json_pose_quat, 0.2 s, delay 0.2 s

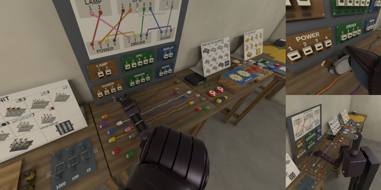R 451 -488 947, 71 1 -70, 5 -100 3, 7, tips 15 26 105, 13 52 105, 5 38 52, -9 36 47, -18 35 43. Base. Head -65 43. Camera 85 -77 1495, 31 -66 -68, -90 -43 0
{"arm": {"position": [0.451, -0.488, 0.947], "rotation": [0.004, 0.921, 0.027, 0.388], "gripper": 0.007, "thumb": [0.015, 0.026, 0.105], "index": [0.013, 0.052, 0.105], "middle": [0.005, 0.038, 0.052], "ring": [-0.009, 0.036, 0.047], "little": [-0.018, 0.035, 0.043]}, "base": [0.000, 0.000, 0.000], "head": [-1.129, 0.752]}

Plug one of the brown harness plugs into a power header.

{"arm": {"position": [0.445, -0.508, 0.960], "rotation": [0.063, 0.918, -0.109, 0.376], "gripper": 0.000, "thumb": [0.016, 0.048, 0.097], "index": [0.017, 0.030, 0.097], "ring": [-0.009, 0.035, 0.047]}, "base": [0.000, 0.000, 0.001], "head": [-1.127, 0.752]}
